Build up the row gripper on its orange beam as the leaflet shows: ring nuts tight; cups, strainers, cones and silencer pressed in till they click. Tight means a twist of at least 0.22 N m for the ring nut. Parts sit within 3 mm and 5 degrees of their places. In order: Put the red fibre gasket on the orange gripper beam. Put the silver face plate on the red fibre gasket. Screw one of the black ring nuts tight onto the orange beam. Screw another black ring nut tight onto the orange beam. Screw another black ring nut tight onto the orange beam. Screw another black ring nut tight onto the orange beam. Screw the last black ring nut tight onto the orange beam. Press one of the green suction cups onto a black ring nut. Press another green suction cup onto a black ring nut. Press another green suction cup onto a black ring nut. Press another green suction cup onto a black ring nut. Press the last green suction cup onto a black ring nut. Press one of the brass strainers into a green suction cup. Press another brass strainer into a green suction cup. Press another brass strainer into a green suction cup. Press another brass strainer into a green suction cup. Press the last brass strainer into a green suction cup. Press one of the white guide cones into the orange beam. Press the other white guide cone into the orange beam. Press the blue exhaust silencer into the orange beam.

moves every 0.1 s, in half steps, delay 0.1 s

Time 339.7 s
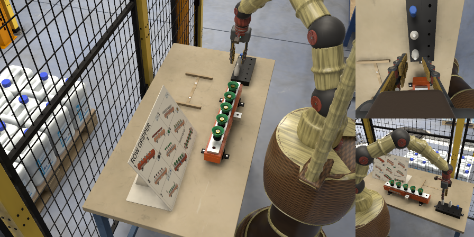C546 R569798635500600500595500468040e597659560

R502526498
R503544496
R502550498
R502550498
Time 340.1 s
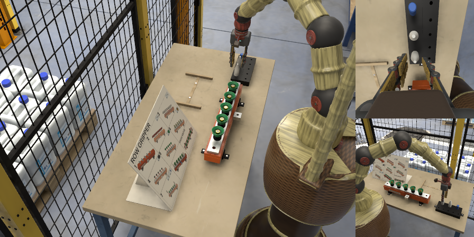C546 R570805635500600500595500468040e597662562

R501546496
R501536496
R501524496
R500510498
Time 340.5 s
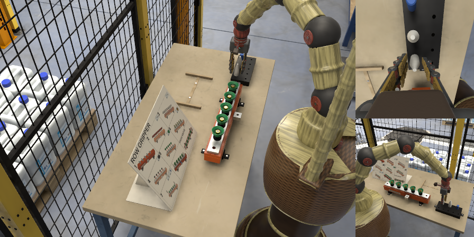C546 R570814635500600499595500468040e595668565

hold
hold
R500496498500500500473
R500496498
hold
